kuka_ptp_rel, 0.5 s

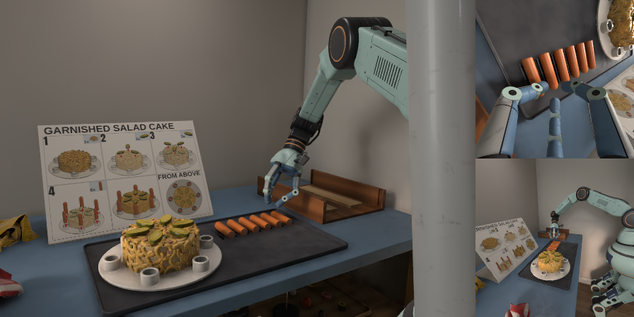R joints 19 52 69 32 76 -80, 537 -72 62, -15 55 -82, 72 63 30, 25, tips 0 -20 147, 18 10 146, -18 10 146. Torso joints 270. Base. Camera -219 473 352, 85 -49 -19, -49 -87 1

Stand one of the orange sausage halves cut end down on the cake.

PTP_REL {A1 -13.85, A2 7.86, A3 -17.31, A4 -15.88, A5 16.44, A6 -16.67}
GRIP(24.9)
